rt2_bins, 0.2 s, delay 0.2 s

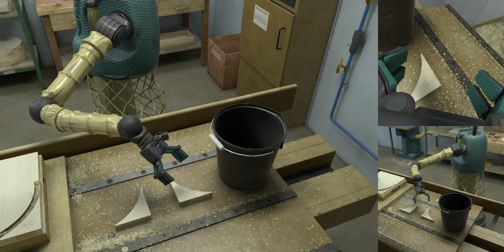R 694 -789 167, 78 2 -63, 2 -100 0, 112. Camera 1071 -1538 1052, -32 71 -63, 91 40 0

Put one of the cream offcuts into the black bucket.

0 127 129 105 126 128 128 0
